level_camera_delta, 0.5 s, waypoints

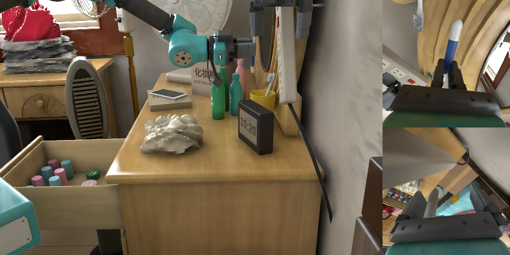R 181 90 757, 0 100 0, 73 0 -68, 94. L 158 158 980, 100 1 -5, 6 -34 94, 13. Camera 1115, -2 37 93, 100 5 0

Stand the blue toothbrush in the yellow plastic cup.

R500500500 L517532509476476498487
